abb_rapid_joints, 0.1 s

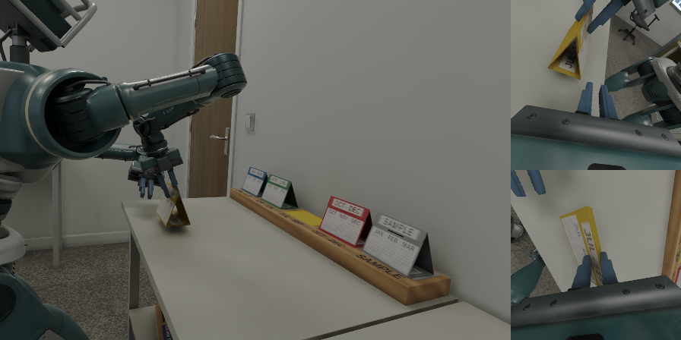R joints 116 33 -120 134 -102 76 37, 362 -142 109, 32 -16 -94, 83 -43 35, 18. L joints 63 31 -77 90 -56 71 -63, 373 -10 76, -50 -70 -52, -87 44 24, 13. Torso joints 346. Base. Camera -307 -921 340, 80 58 -15, 59 -80 7
T_ROB_R: MoveAbsJ [115.7,33.0,-119.5,134.2,-102.3,76.3,37.5], vmax, fine, tool0;
T_ROB_R: g_MoveTo 17.7;
T_ROB_L: MoveAbsJ [62.6,31.5,-76.5,90.5,-55.9,71.5,-63.3], vmax, fine, tool0;
T_ROB_L: g_MoveTo 12.7;
Set_torso [346.5];
Set_base [0.0,0.0,0.0];

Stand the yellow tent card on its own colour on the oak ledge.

T_ROB_R: MoveAbsJ [118.7,39.9,-119.8,131.2,-99.7,76.4,26.8], vmax, fine, tool0;
T_ROB_R: g_MoveTo 13.9;
T_ROB_L: MoveAbsJ [58.7,41.6,-75.0,106.1,-59.9,63.8,-65.6], vmax, fine, tool0;
Set_base [0.1,0.1,0.0];
